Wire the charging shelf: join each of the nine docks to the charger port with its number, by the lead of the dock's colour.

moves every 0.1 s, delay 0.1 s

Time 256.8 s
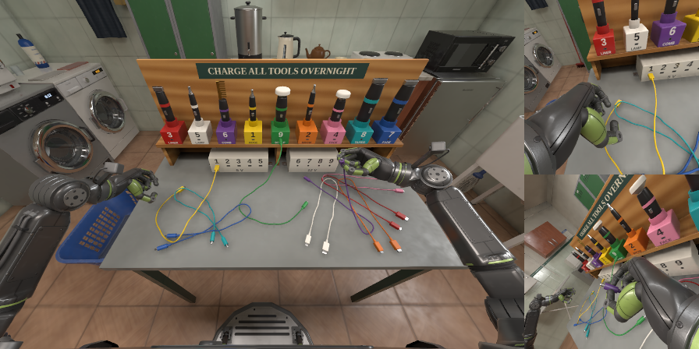C546 R554582341402508481481500598001t518535606i519556607m507545562r490544555l478542550e613599254 L412610338543589516529504404017t518475606i517431608m506456574r490460566l479461560e378601241 E500546

R511453491496499516500e504495498
R511453491496500515500e505494497
R511453492496500515500e504495498
R510453493497499515500e498501503
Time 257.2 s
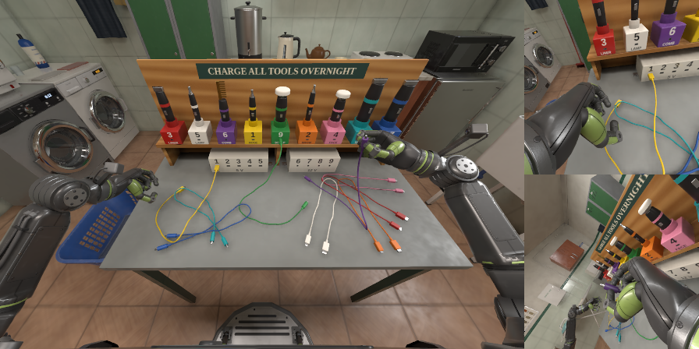C546 R559561338403484480480501598001t518535606i519556607m507545562r490544555l478542550e615596253 L412610339543589516529504404017t518475606i517431608m506456574r490460566l479461560e378601241 E500546

R508452494497499514500e496503507
R503452496497498511500e498498512
R499451498498497508500e497494520
R494450501499497505500e498487525
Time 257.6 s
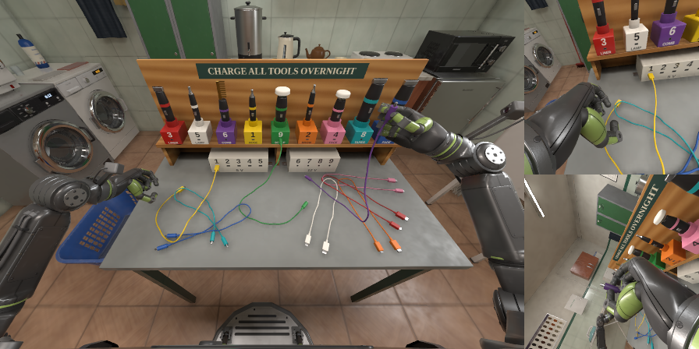C546 R561539336408465479477502597001t518535606i519556607m507545562r490544555l478542550e614595259 L412609339543589516529504404017t518475606i517431608m506456574r490460566l479461560e378601241 E500546

R490450504499496503500t501516491i503485490
R488451506499495501500t501514492i503486491
R487452507500495501500t501516491i503485490
R487451506500495500500t502519489i504482488l500500501
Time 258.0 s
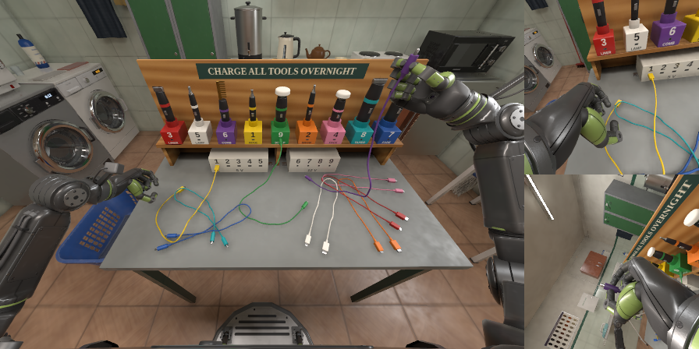C546 R557517338411462474471502596001t518535606i519556607m507545562r490544555l478542550e613585272 L412610338543589516529504404017t518475606i517431608m506456574r490460566l479461560e378601241 E500546

R487450506500496500500t502522486i504480485
R487450505500496500500t503524484i505478483
R486451505500495500500t503527481i506476480
R486451505500495500500t504529478i507474477
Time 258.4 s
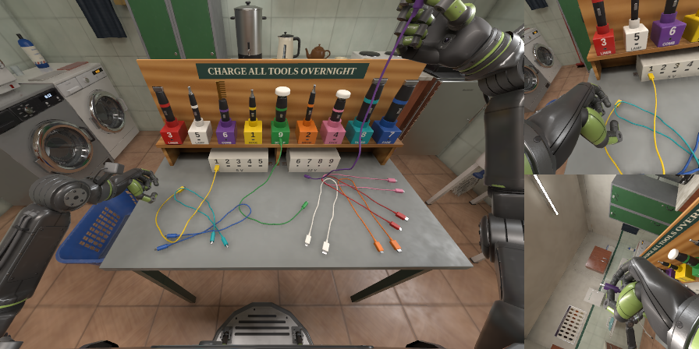C546 R552496341414462467463502593000t518535606i519556607m507545562r490544555l478542551e608571287 L412610338543589516529504404017t518475606i517431608m506456574r490460566l479461560e378601240 E500546

R487451506500496500500t503525482i506476481l500500499
R488453505500496500500t503521486i505479485m500501498r499501499l500501498
R489458504500496500500t502517489i504482488e484463517
R491467503500497500500t501514491i503485490m500500499r500500499
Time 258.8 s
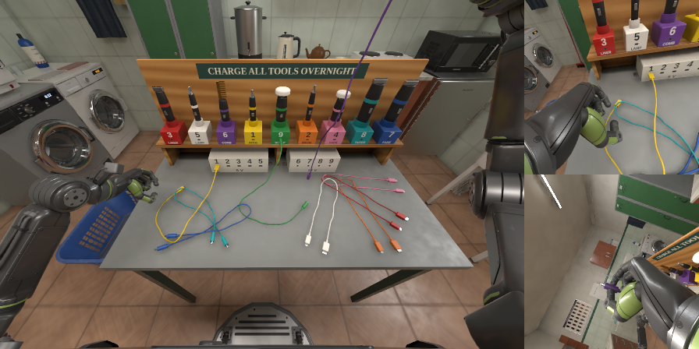C546 R546476344416462461457502590000t518536606i519556607m507546561r490544555l477543550e600554296 L412610338543589516529504404017t518475606i517431608m506456574r490460566l479461560e379601240 E500546

R495477501t502518489i504482488m500499501l501499501
R498488500t502521486i504480485r500499501
Rt503524483i505478482
Rt503526481i506476480m500500501
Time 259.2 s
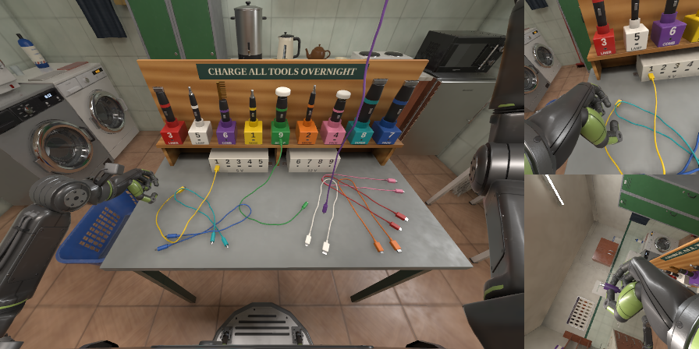C546 R544468345417462459455502589000t518535606i519556607m507545562r490543555l478542550e597548298 L412610338543589516529504404017t518475606i517431608m506456574r490460566l479461560e379601240 E500546

Rt504529478i507474477
Ri507474477
Rt504528479
hold
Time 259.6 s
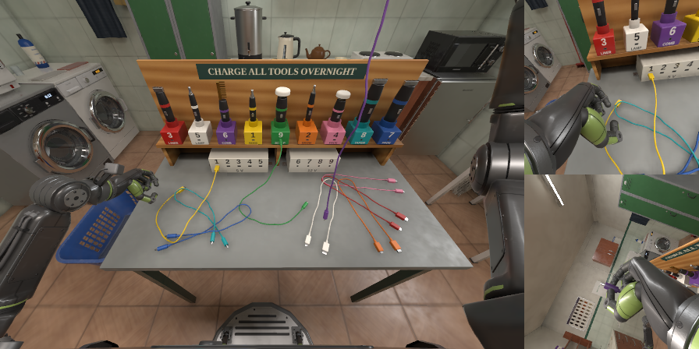C546 R544468345417462459455502589000t519536606i519557607m507545562r490543556l478542550e597549298 L412610338543589516529504404017t518475606i517431608m506456574r490460566l479461560e379601240 E500546

hold
hold
hold
R501499499500499500500
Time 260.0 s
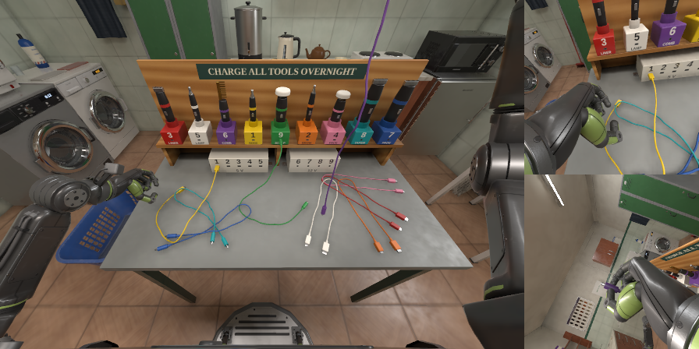C546 R544468345417461459455502589000t519536606i519557607m507545562r490543556l478542550e597549298 L412610338543589516529504404017t518475606i517431608m506456574r490460566l479461560e379601240 E500546

hold
hold
R500499498
hold
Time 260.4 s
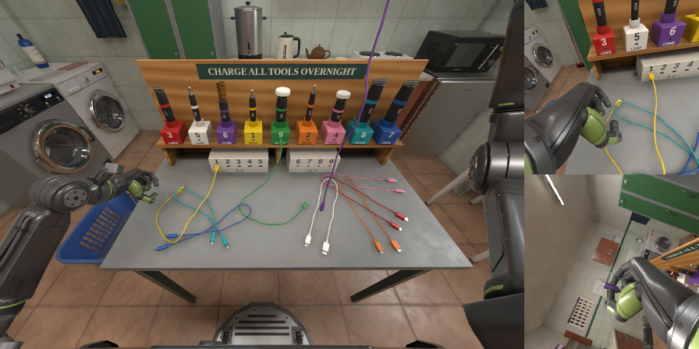C546 R544468346417461459454502589000t519536606i519557607m507545562r490543556l478542550e597548299 L412610338543589516529504404017t518475606i517431608m506456574r490460566l479461560e379601240 E500546

hold
hold
hold
hold
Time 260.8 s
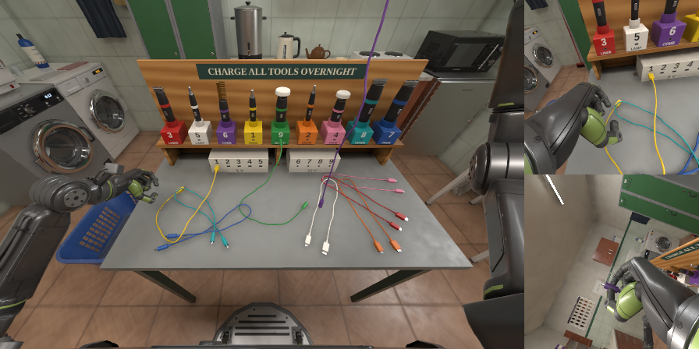C546 R544468345417461459454502589000t519536606i519557607m507545562r490543556l478542550e597549299 L412610338543589516529504404017t518475606i517431608m506456574r490460566l479461560e379601240 E500546

hold
hold
hold
hold
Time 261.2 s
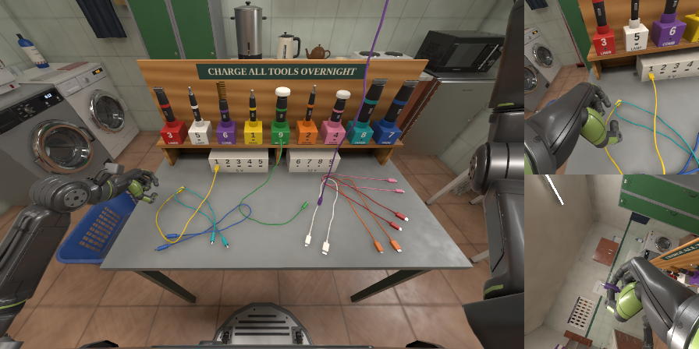C546 R544468345417461459454502589000t519536606i519557607m507545562r490543556l478542550e597549299 L412610338543589516529504404017t518475606i517431608m506456574r490460566l479461560e379601240 E500546

hold
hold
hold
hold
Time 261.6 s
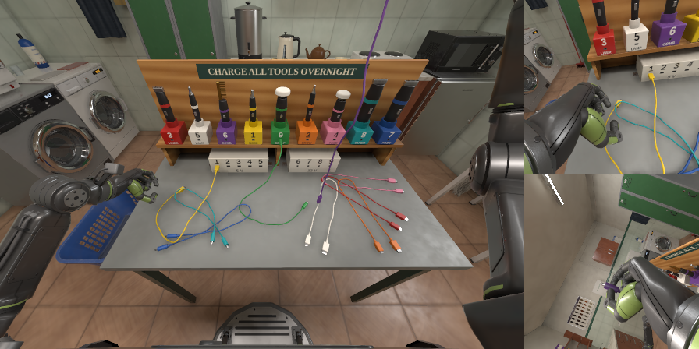C546 R544468345417461459454502589000t519536606i519557607m507545562r490543556l478542550e597549299 L412610338543589516529504404017t518475606i517431608m506456574r490460566l479461560e379601240 E500546

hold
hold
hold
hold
